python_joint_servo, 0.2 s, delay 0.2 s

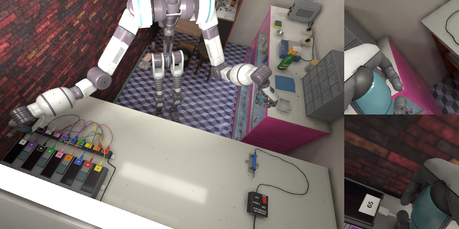R joints 45 37 45 51 -39 -83 71, 460 -1003 88, 8 -6 -99, -60 -80 0, 3, tips 24 41 133, 27 75 135, 9 54 93. L joints 30 18 9 111 -15 -111 39, 621 483 201, 0 1 -100, -50 -87 -1, 3, tips 24 -41 133, 27 -75 135, 9 -55 93. Torso joints 568. Base. Camera 1074 -268 1102, -48 15 -86, 22 97 5
right.servo_j([0.781, 0.639, 0.794, 0.893, -0.681, -1.450, 1.232])
right.gripper.move(0.003)
right.move_thumb(0.024, 0.041, 0.133)
right.move_index(0.027, 0.075, 0.135)
right.move_middle(0.009, 0.054, 0.093)
left.servo_j([0.526, 0.321, 0.157, 1.940, -0.257, -1.929, 0.675])
left.gripper.move(0.003)
left.move_thumb(0.024, -0.041, 0.133)
left.move_index(0.027, -0.075, 0.135)
left.move_middle(0.009, -0.055, 0.093)
torso.move(0.568)
base.move(0.000, 0.000, 0.000)

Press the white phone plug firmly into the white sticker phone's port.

right.servo_j([0.781, 0.644, 0.792, 0.821, -0.684, -1.396, 1.276])
right.move_middle(0.009, 0.055, 0.093)
left.move_thumb(0.024, -0.042, 0.134)
left.move_index(0.027, -0.075, 0.136)
left.move_middle(0.009, -0.055, 0.094)
